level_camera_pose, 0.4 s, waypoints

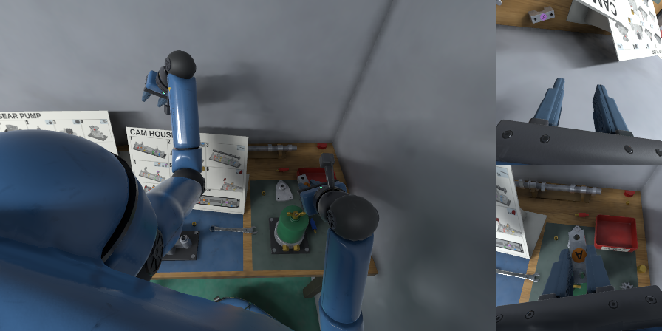R 161 497 324, -6 69 72, 96 -16 24, 21. L -323 443 640, -65 68 33, -76 -61 -25, 41. Base. Camera 768, 0 78 62, 100 0 0
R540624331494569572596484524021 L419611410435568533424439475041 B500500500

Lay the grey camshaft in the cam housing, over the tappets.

R540624331494569572596484524000 L419610410435568533424439475040 B499486368
